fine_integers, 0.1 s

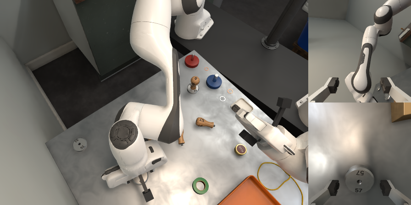R 761 25 26, 5 16 -99, 94 -34 0, 76. L 471 143 255, 20 -88 44, -45 -48 -76, 76. Camera 822 163 796, -33 -34 -88, -71 70 0
76140,2457,2629,-24842,-17394,-2104,7550,47067,14294,25543,5968,-14069,24027,7630

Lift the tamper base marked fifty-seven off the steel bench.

76117,2599,1829,-24846,-17396,-2138,3550,47062,14291,25532,5969,-14071,24030,7630
